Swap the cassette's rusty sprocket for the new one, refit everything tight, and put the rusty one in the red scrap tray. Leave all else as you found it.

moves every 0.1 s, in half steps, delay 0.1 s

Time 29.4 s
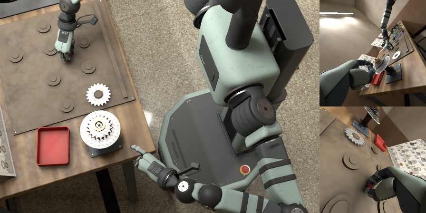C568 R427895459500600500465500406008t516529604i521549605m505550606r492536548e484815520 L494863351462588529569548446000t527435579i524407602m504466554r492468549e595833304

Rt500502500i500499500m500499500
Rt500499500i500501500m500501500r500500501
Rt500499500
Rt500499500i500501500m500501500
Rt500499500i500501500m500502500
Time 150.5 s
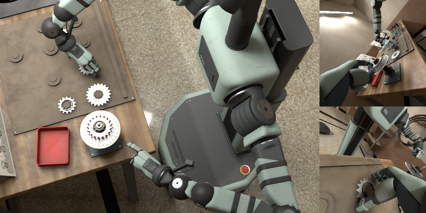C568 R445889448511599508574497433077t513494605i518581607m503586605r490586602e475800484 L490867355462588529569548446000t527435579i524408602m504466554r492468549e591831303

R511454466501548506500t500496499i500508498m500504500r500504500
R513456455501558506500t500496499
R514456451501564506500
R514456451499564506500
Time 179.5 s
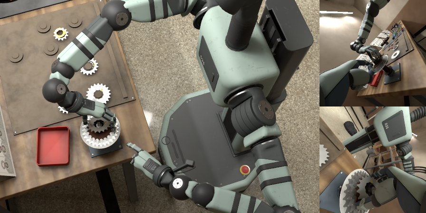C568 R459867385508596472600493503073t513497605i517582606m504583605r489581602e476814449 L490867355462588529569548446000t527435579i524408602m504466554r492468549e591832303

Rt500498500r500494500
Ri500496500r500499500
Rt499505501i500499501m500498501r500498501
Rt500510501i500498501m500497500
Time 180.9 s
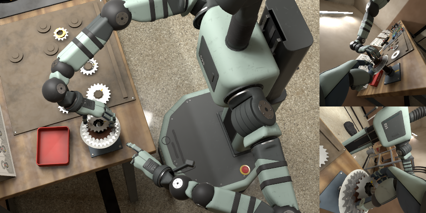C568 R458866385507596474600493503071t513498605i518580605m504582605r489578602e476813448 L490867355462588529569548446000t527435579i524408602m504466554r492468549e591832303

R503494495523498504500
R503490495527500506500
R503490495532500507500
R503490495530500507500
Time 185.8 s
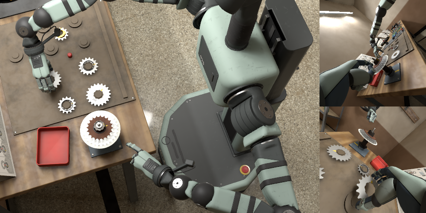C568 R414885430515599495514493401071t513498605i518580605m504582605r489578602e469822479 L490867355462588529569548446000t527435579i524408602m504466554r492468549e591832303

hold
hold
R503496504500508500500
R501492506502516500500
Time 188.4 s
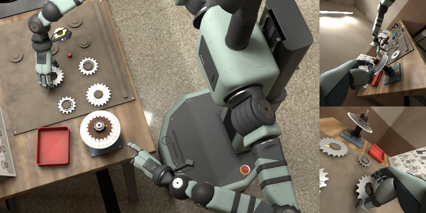C568 R416891436514599496485498401071t513498605i518580605m504582605r489578602e471818491 L490867355462588529569548446000t527435579i524408602m504466554r492468549e591832303

R502518502
R500512502500502500500
hold
hold
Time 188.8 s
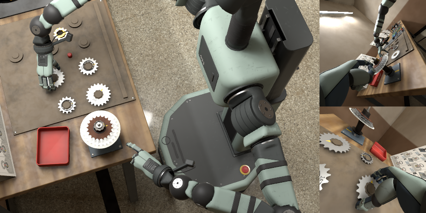C568 R416895436514599496484498401071t513498605i518580605m504582605r490578602e470821491 L490867355462588529569548446000t527435579i524408602m504466554r492468549e591832303

hold
R502500502
R502502502
hold
hold
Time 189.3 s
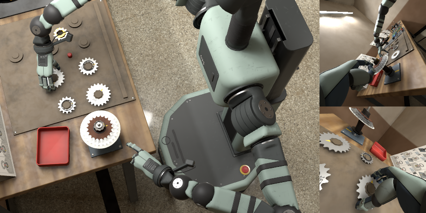C568 R416895436514599496484498401073t513496604i518581605m504583605r489579602e470821491 L490867355462588529569548446000t527435579i524408602m504466554r492468549e591832303

hold
Rt500504500r499499500
Rt500501500i500499500m500499500r500499500
Rt500499500i500501500m500501500r500501500
hold
Ri500501500m500501500r500502500
Rt500499500i500501500m500502500
Rt500497500i500503500m500504500r500503500
Rt500494499i500507499m500508500r500509500
Rt500495499i500507499m500506500r500510500
Rt500496499
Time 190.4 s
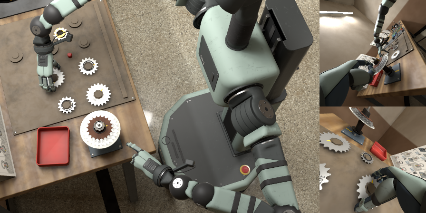C568 R416895436514599496484498401081t513492604i518587605m503589605r489586602e470821491 L490867355462588529569548446000t527435579i524408602m504466554r492468549e591832303

hold
hold
hold
hold
L512512496489508492500
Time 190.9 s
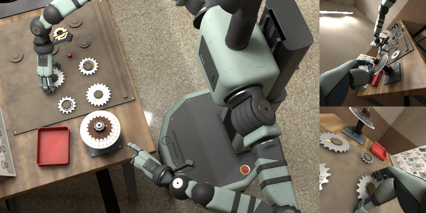C568 R416895436514599496484498401081t513489603i518590604m503590605r489590602e470821491 L490867355462588529569548446000t527435579i524408602m504466554r492468549e591832303

L521526493479514481500
L528536487470520475500
L534544484463526470500
L536550484460526466500
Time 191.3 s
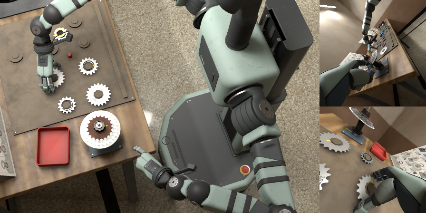C568 R416895436514599496484498401081t513489603i518590604m503590605r489590602e470821491 L497875351482597513566522428000t527435579i524408602m504466554r492468549e584826302

L536550486460526464500
L536548486460526466500
L534544486463524470500
L529538489470520475500
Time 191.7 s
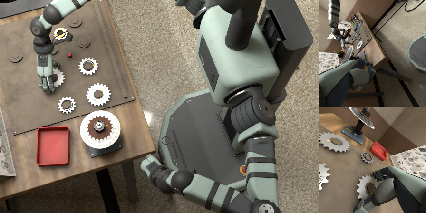C568 R416895436514599496484499401081t513489603i518590604m503590605r489590602e470821491 L505887347507599484552483416000t527435579i524408602m504466554r492468549e569815303

L521526493479514483500
L512514496489508492500
hold
hold
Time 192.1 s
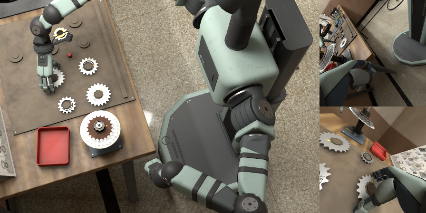C568 R416895436514599496484498401081t513489603i518590604m503590605r489590602e470821491 L508890345513596474544470415000t527435579i524408602m504466554r492468549e563811304

hold
R502476502 L502498502
R504454501
R509444503
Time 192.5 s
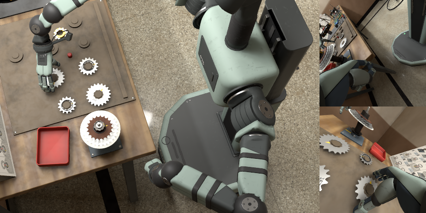C568 R416891436514599496484498401081t513489603i518590604m503590605r489590602e471820491 L507890345513596474544471415000t527435579i524408602m504466554r492468549e563811304

R515444504
R534448507499508496500
R553456512500516490500
R563462514498520488500e526484561
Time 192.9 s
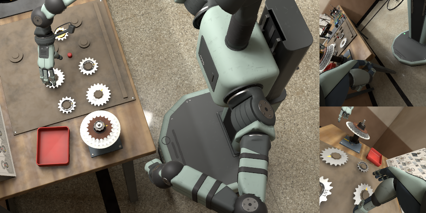C568 R421880437516599495479499402081t513489603i518590604m503590605r489590602e474811496 L508890345513596474544471415000t527435579i524408602m504466554r492468549e563811304

R563466514498520490500
R555472513499516492500
R542478509499512494500
R523488504499506496500
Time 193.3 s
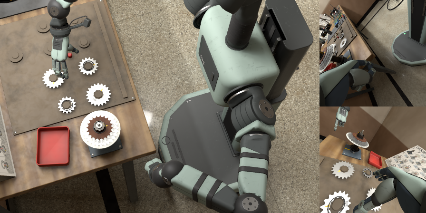C568 R434874439522597492466499406081t513489603i518590604m503590605r489590602e480808510 L508890345513596474544471415000t527435579i524408602m504466554r492468549e563811304

hold
hold
hold
hold
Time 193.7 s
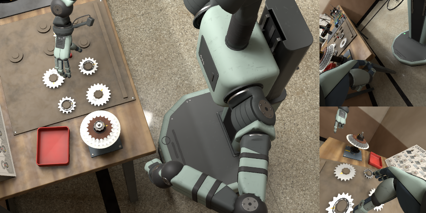C568 R435873440523597491465500406081t513489603i518590604m503590605r489590602e482807512 L508890345513596474544471415000t527435579i524408602m504466554r492468549e563811304

R504498501i499500500m500494500r500499500
Ri497500500m500472496r500482501
Ri496500500m501453478r501454488
Ri496499500m501455464r502447466
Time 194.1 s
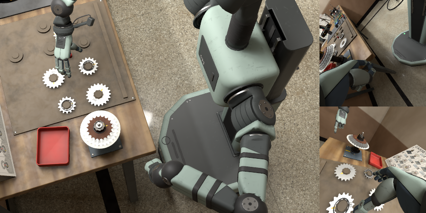C568 R435873440523597491465500406075t513489603i515590604m505563600r489570602e482807512 L508890345513596474544471415000t527435579i524408602m504466554r492468549e563811304

Rm499474466r502464454
Rm500491477
hold
Rm501500495r501500495
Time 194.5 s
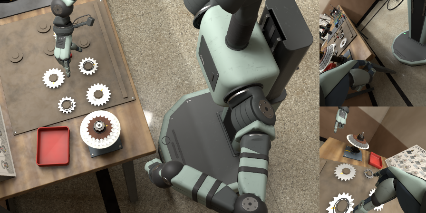C568 R435873440523597491465500406061t513489603i513588604m505537564r491534557e482807512 L508890345513596474544471415000t527435579i524408602m504466554r492468549e563811304

Rt500502501i500499501
Rt500505501i500495501r500500499
Rt500508501i500492500
Rt500510497i500491495
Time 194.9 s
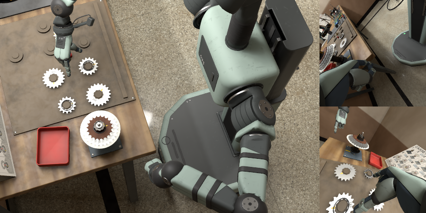C568 R435873440523597491465500406055t513492604i513583606m505537562r492534556e482807512 L508890345513596474544471415000t527435579i524408602m504466554r492468549e563811304

Rt500511494i500491490
Ri500491487
Ri500497494
Rt502496492i500497495m500499500
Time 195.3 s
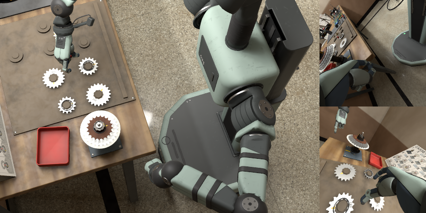C568 R435873440523597491465500406031t510510603i513571595m505538562r491534556e482807512 L508890345513596474544471415000t527435579i524408602m504466554r492468549e563811304

hold
hold
Rt499501494
Rt500501500i500499500
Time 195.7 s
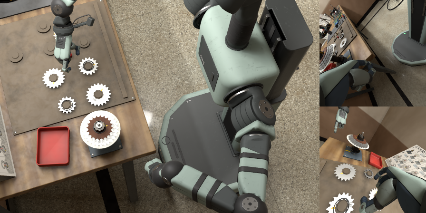C568 R435873440523597491465500406033t513507594i513569592m505536562r491534556e482807512 L508890345513596474544471415000t527435579i524408602m504466554r492468549e563811304

Rt500503500i500497499m500500498r500500498
Rt500501498i500501500m500501500r501500500
Rt500501499i500499499m500501500
Rt499501496i500502500m500500501r500500501
hold
Rt500501498
